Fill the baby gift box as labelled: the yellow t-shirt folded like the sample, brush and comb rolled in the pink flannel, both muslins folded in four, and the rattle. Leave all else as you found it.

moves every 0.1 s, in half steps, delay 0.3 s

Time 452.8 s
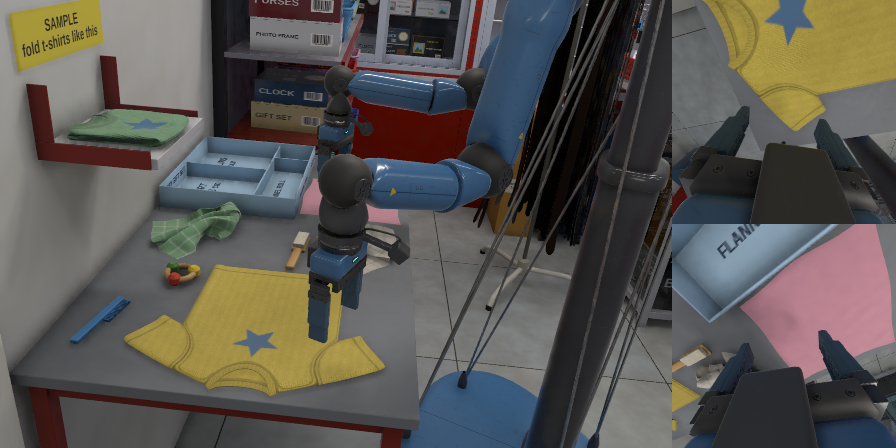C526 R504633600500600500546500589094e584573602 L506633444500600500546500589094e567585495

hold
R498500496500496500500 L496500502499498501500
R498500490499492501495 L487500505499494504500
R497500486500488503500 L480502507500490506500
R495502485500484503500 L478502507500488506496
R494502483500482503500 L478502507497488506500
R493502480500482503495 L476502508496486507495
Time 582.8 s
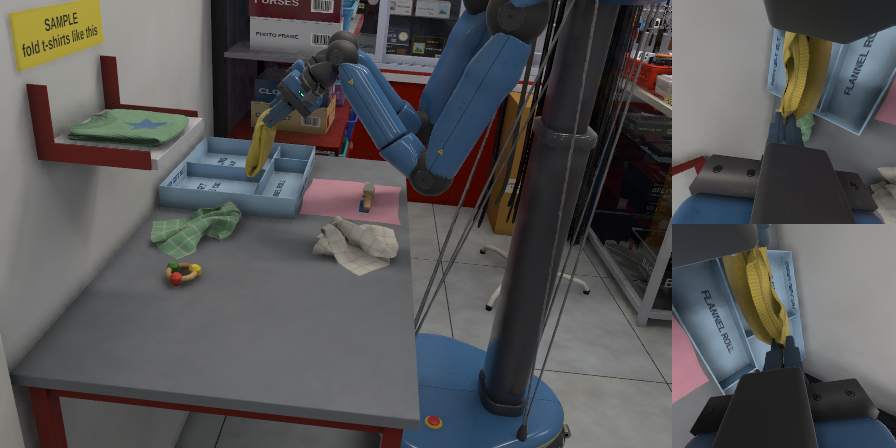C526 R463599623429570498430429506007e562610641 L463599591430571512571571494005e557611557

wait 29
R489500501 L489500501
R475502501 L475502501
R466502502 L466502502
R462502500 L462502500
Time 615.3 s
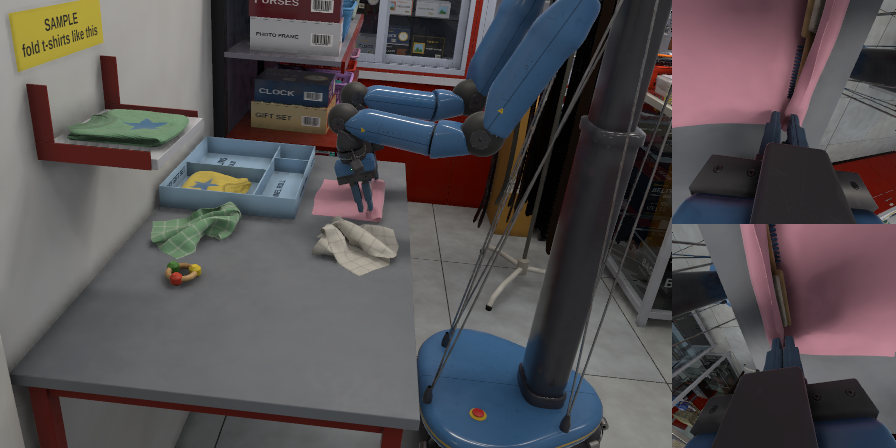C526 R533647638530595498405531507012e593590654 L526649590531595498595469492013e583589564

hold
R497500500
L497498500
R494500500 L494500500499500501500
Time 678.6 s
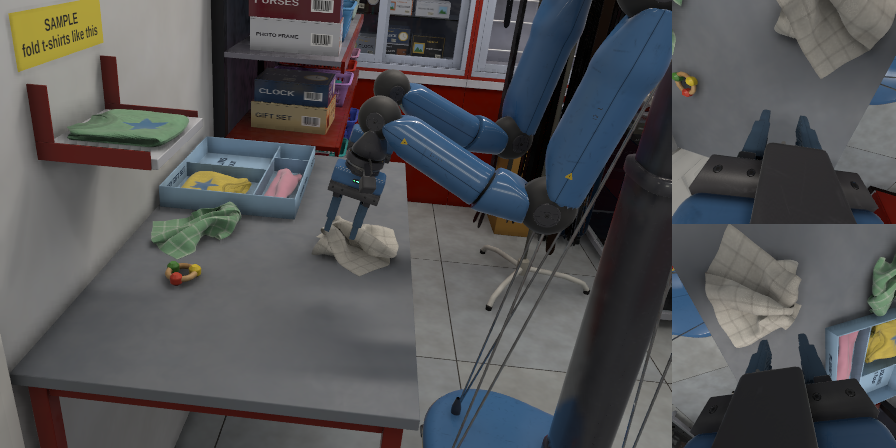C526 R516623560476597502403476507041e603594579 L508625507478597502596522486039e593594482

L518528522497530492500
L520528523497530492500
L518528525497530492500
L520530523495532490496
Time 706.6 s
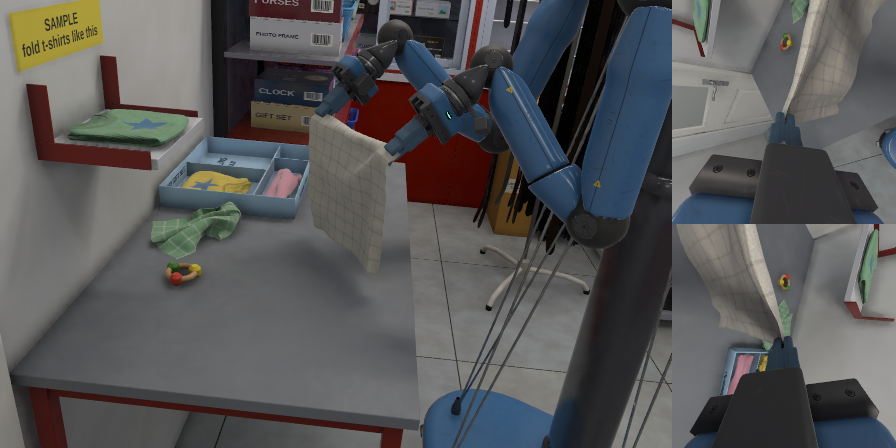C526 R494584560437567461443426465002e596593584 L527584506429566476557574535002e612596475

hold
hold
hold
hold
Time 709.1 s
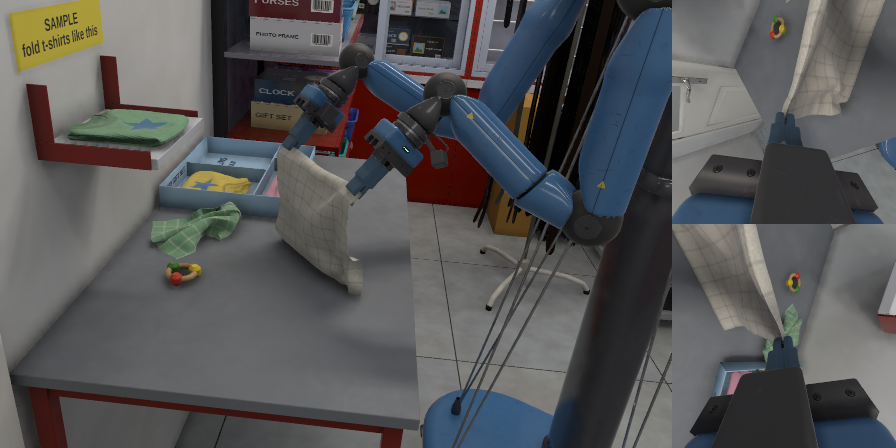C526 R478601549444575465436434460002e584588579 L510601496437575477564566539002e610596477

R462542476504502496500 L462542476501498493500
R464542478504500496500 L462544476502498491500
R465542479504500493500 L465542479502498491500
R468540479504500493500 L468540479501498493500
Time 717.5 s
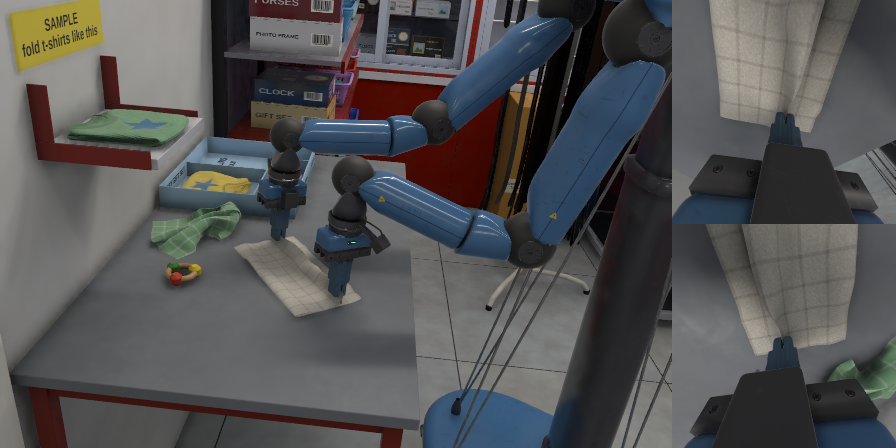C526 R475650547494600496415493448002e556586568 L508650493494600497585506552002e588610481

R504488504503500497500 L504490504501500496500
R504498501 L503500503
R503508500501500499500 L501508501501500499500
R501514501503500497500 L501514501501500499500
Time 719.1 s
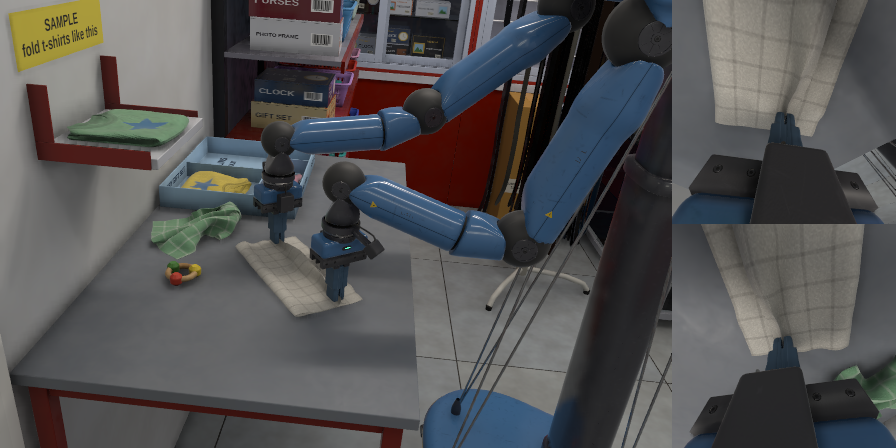C526 R474653547500600500415500448002e550579566 L507653493500600500585500552002e585609481

R501502499 L500504500
R500506500 L500506500
R501506501 L503506500
R501502501500500500511 L503504500500500500511
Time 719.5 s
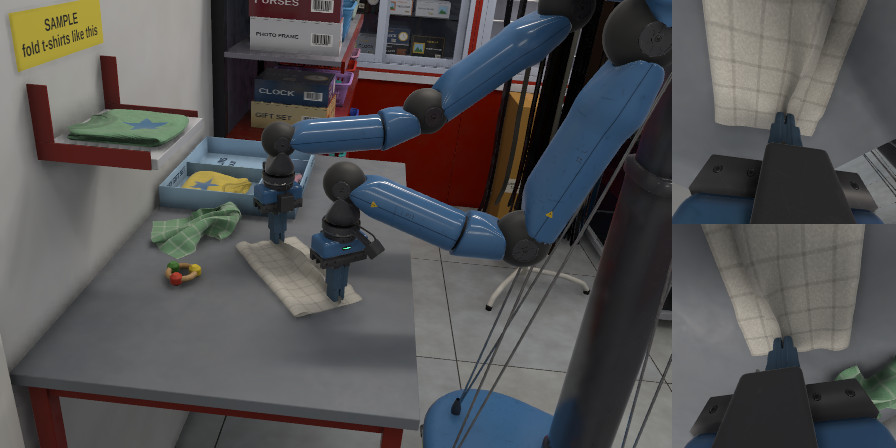C526 R475653546500600500415500448002e551579566 L507653493500600500585500552002e585609481

hold
R500500500
hold
R500500500500500500506 L501502501501500499506
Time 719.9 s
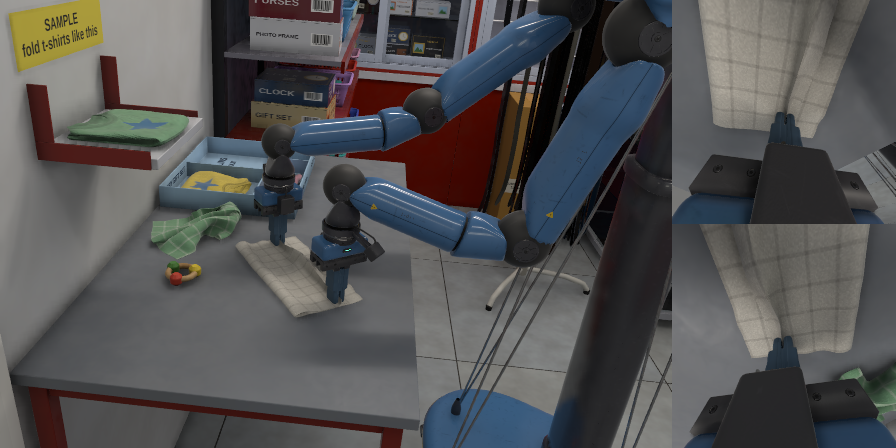C526 R475654547500600500415500448002e550579566 L508654493500600500585500552002e586610481

R503500503 L503502503
R506500503500500500506 L504500504500500500506
R507500504 L507500504
R509500505500500500506 L507502504500500500506
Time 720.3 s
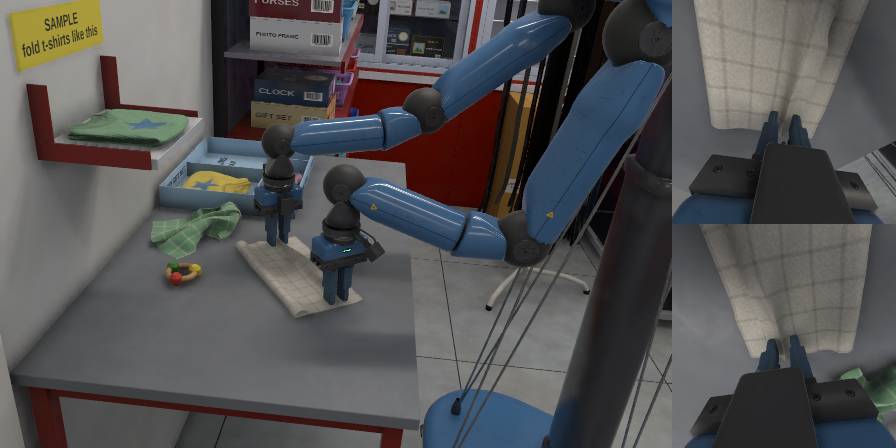C526 R475654547500600500415500448019e551579566 L508654493500600500585500552019e586610481

R507500504 L509502505
R507500504500500500505 L509500505500500500506
R507500504 L507500504
R506500505 L504502504
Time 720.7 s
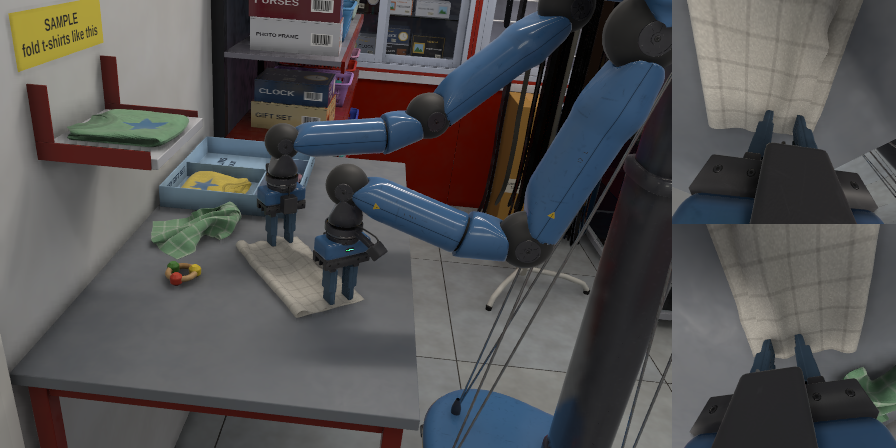C526 R477654548500600500415500448031e553582567 L510654494500600500585500552030e587610481

R504500504 L504502504
R506500503 L506500503
L506502503
R503500503 L503500503
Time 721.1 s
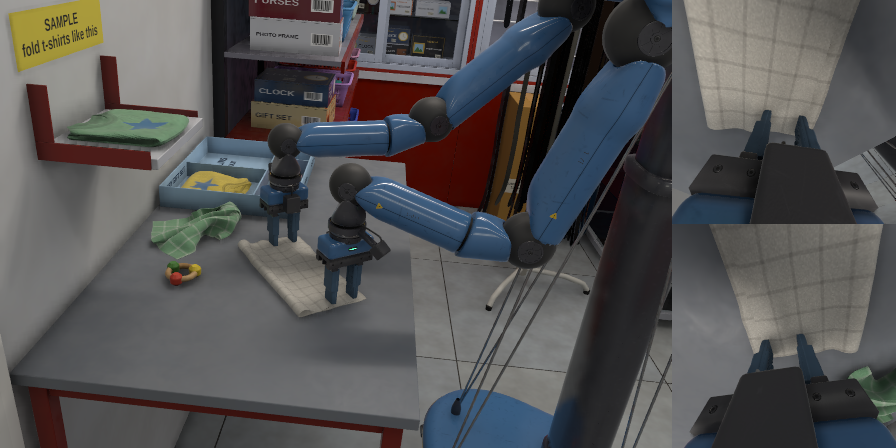C526 R478654549500600500415500448036e554584568 L511654495500600500585500552036e588610481

R501494501 L501494501499500501500
R501486501499500501503 L501488501497500503503
R500478500497500506500 L501480501497500506500
R500474500496500507504 L500472500496500507504
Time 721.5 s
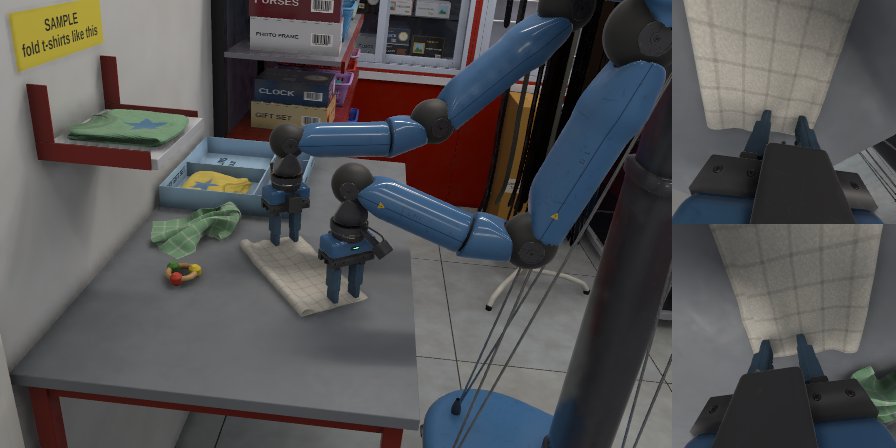C526 R479654549500600500415500448036e555585568 L511654495500600500585500552036e589610481

R503474500496500507500 L500474500497498506500
R501480499496500504500 L500480500497498503500
R500490500499500501500 L501488499497500503500
hold
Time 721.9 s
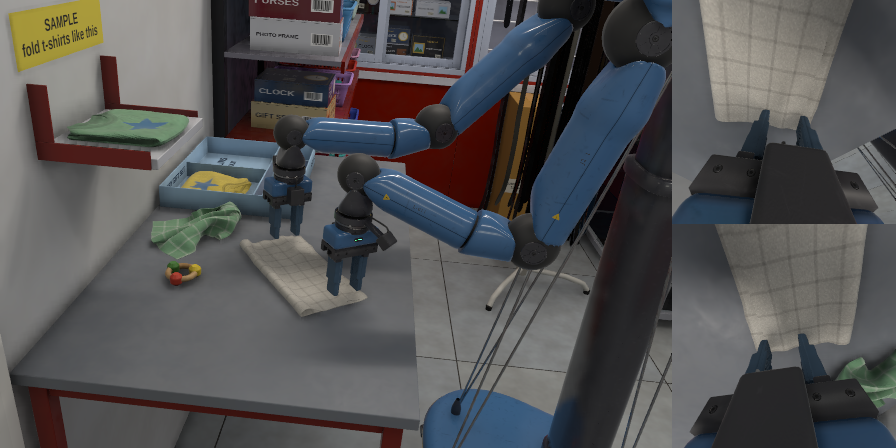C526 R478649549496600498415495448040e558588569 L512649495496600497585505552040e590611481

hold
hold
R506498497500508500500 L489500501501508499500
R511498491500516500500 L476500500501516499500
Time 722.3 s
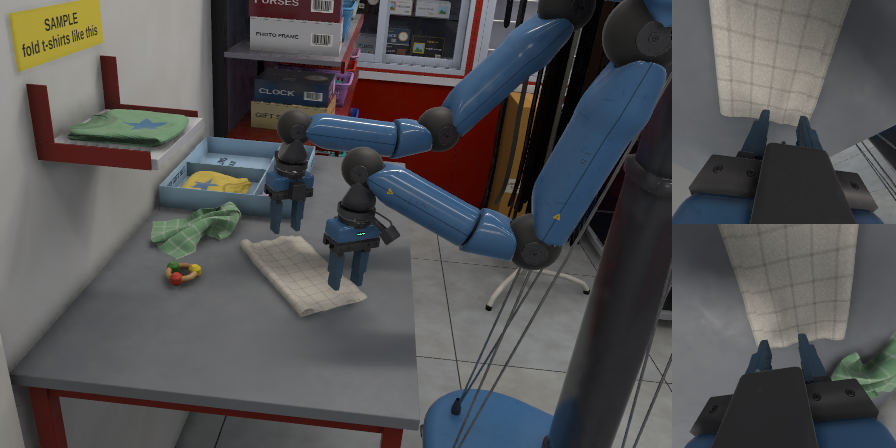C526 R479647549494600497415494448040e560589570 L512647495494600496585507553040e590611481

R514500491499520499500 L467498497500520500500
R517500491499522499500 L464498497501524501500
R518500489499526499500 L459498498503526500500
R518498486499528499500 L456498498501528499500
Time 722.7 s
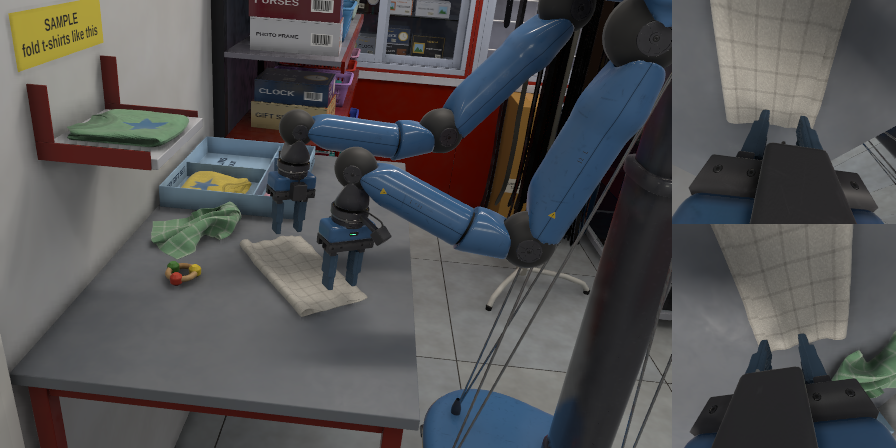C526 R480647548494600497411493455040e561590569 L508647495494600497589506546040e588610481

R521498486499530499500 L455498499501530501500
R521498486500532500500 L455498499501532501500
R521498486500532500500 L456496498501532501500
R519500485499532499500 L457496499501532501500
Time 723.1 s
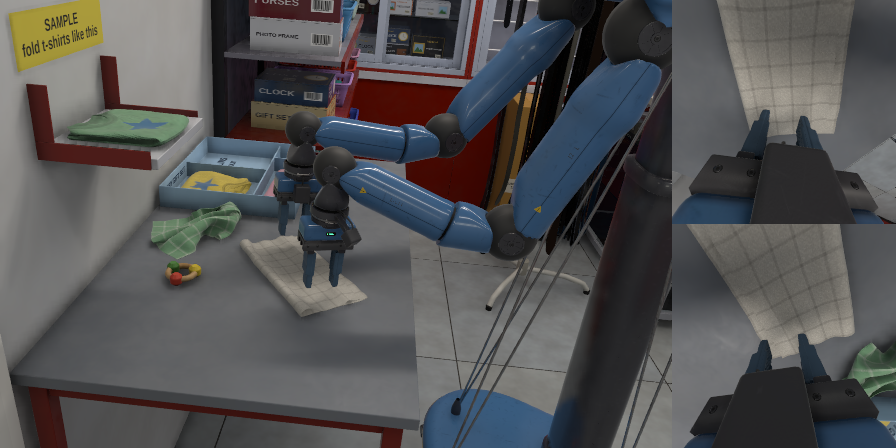C526 R484647545494600497404494474040e564593569 L499647495494600500596505526040e580608482

R519498485499530499500 L460498499503532500500
R519498485499530499500 L463498499501530499500
R516500485499530499500 L470498500500528500500
R513500485499528499500 L477498501501528501500
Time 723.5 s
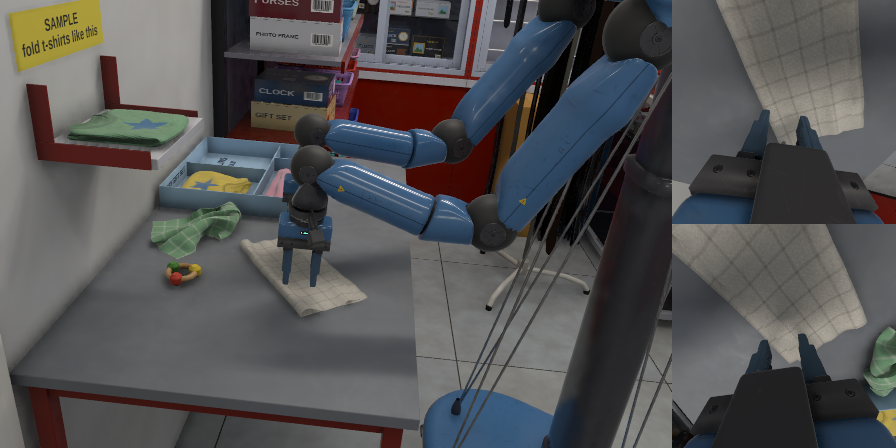C526 R488646542494600498400494499040e567595568 L489647495494600503600505501040e571604482

R512500484499526499500 L482500502501528499500
R512500484499526499500 L486500506501528499500
R512500481499530499500 L486500512500530500500
R512500478497532500500 L489500515499532499500
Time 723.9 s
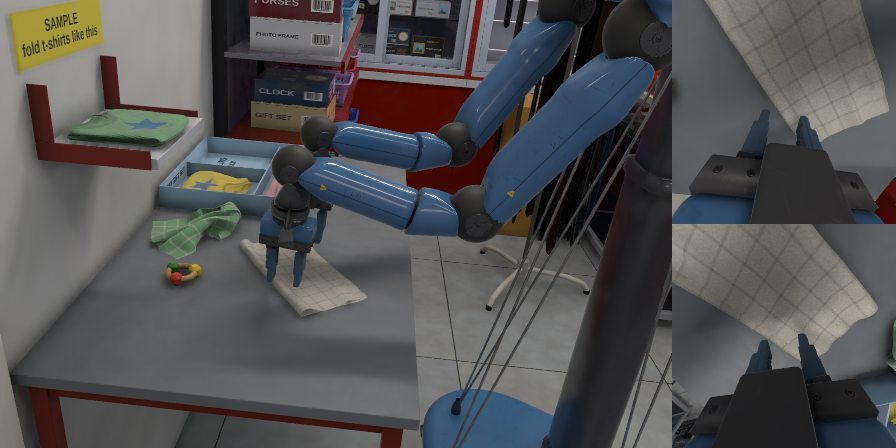C526 R492646539494600498402495521040e570597567 L483647495496600505598505479040e564600482

R512500478497534500500 L490500517500532497500
R510502480497534497500 L490500520501534499500
R510502480497534497500 L490502523501534499500
R510502477497534500500 L491502524500534497500
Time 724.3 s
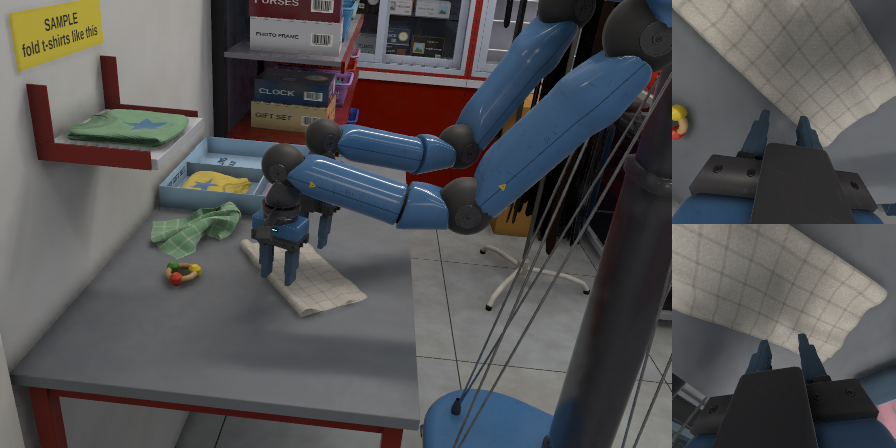C526 R494647534494600498410496543040e571597565 L480647497499600505590503456040e560597483

R509502478497532500500 L493502526500532497500
R508502480499530499500 L494502524500532497500
R508502480499528499500 L495502523499530499500
R508504483497526500500 L495502520499526499500
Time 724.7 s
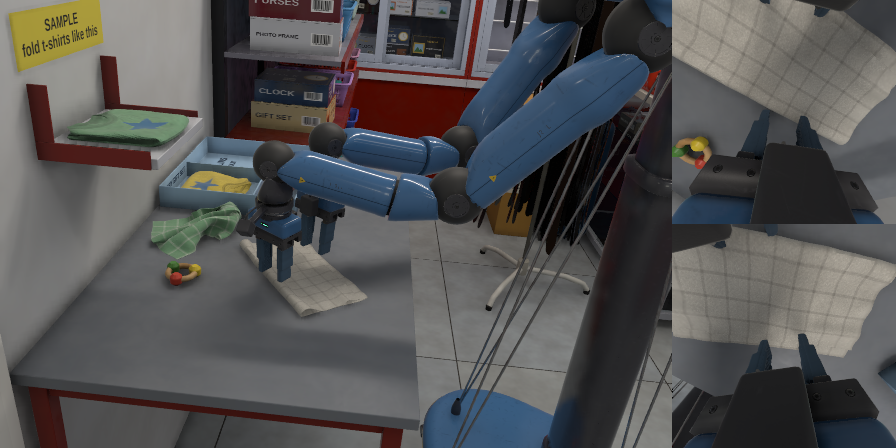C526 R496647529494600497427498568040e572597563 L477648503503600505574502432040e554593486

R506504487497522500500 L497504519501520499500
R505504488499518499500 L497504516501516499500
R504504490499512499500 L499504510500512500500
R503506494500508500500 L499504507500508500500
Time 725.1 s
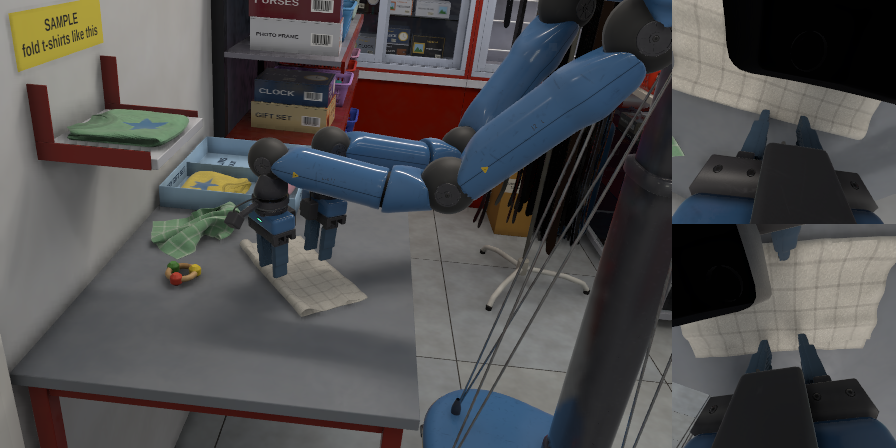C526 R498648525494600497442499581040e573597562 L476648508505600504558500419040e551590489

R501508499 L500508503
R500512500 L500512500
R500516500 L500516500
R501518501 L500518500
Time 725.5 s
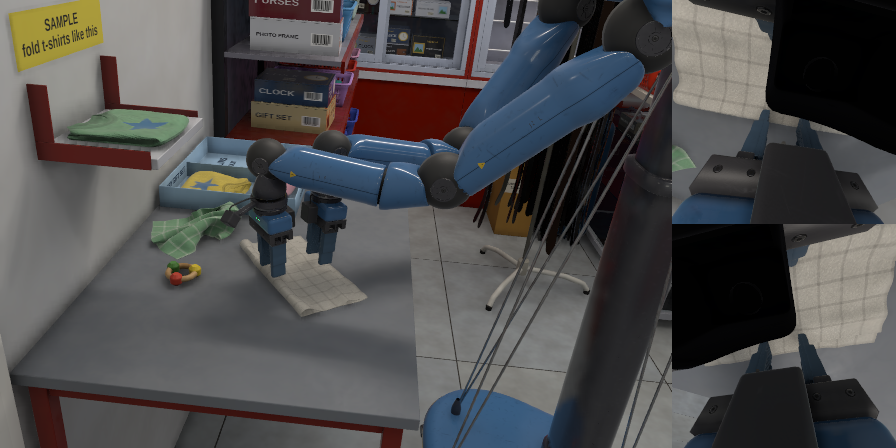C526 R498649524495600497448500585040e573597561 L476650510506600504553500415040e551589490

R501516501 L500514500
R500512500 L500512500
L500506500
hold
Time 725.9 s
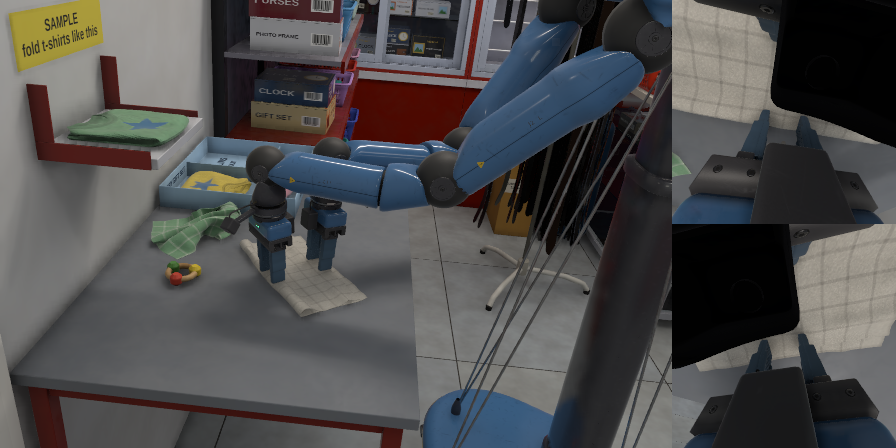C526 R498653524495600497447500585040e573597561 L476653510506600504553500415040e550588490

hold
hold
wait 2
R500502500500500500497 L500504500500500500496
hold
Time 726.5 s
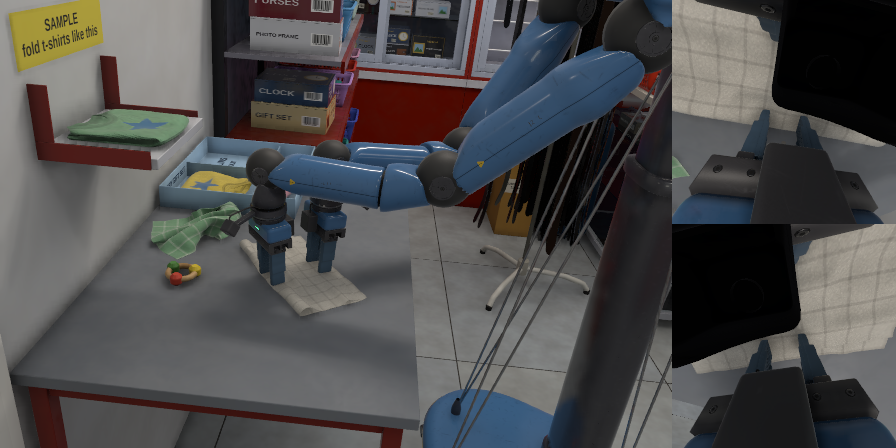C526 R498654524494600497447500585040e573597561 L476654510506600504553500415040e550588490

hold
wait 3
R500502500500500500497 L503504500500500500497
hold
hold
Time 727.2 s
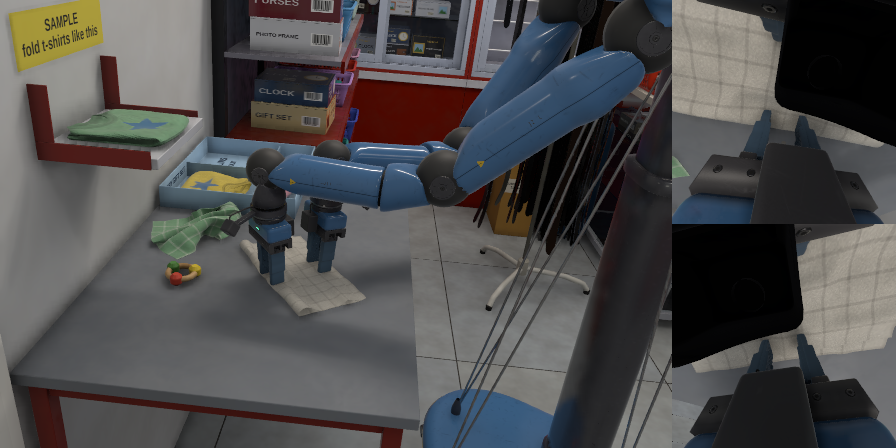C526 R499654524494600497447500585037e573597561 L476654510506600504553500415037e550588490

R500502500500500500496 L500504500501500499497
hold
hold
R499502501500500500497 L500504500500500500497
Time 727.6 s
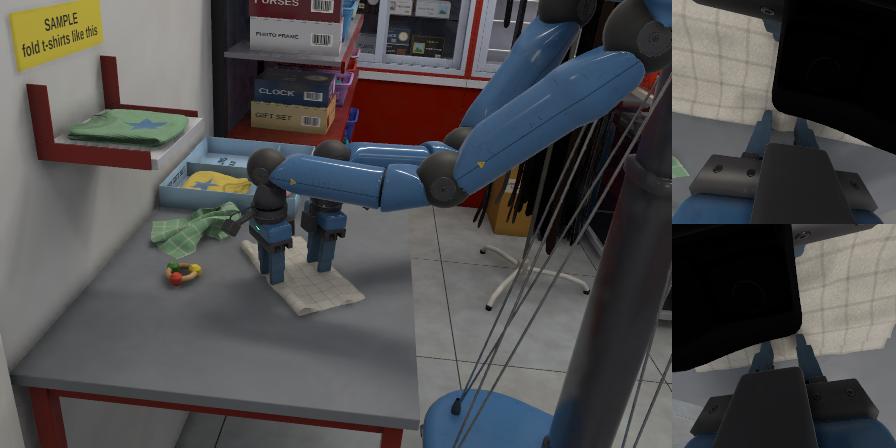C526 R499654524494600497447500585031e573597561 L476654510506600504553500415031e550588490

hold
hold
R500502500500500500495 L501504501500500500494
hold
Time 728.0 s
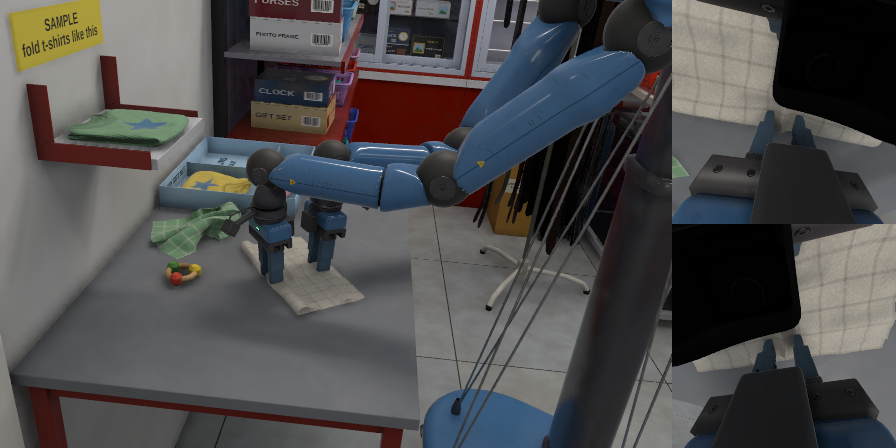C526 R499654524494600497447500585028e573597561 L476654510506600504553500415028e550588490

hold
hold
R500502500500500500494 L501504499501500499495
hold
L500504500
